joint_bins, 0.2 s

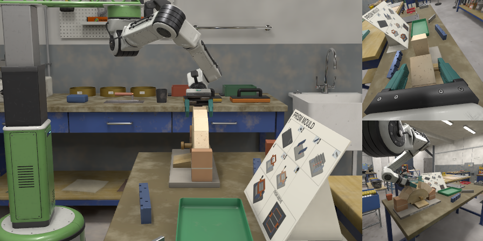R joints 70 105 -124 124 -125 109 154, 596 -321 1021, -11 -87 -47, -99 13 0, 76. Torso joints 473. Base. Camera 328 -1899 1287, 12 98 -18, 99 -13 0

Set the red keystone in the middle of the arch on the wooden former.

124 130 135 132 137 135 131 171 128 128 128 128
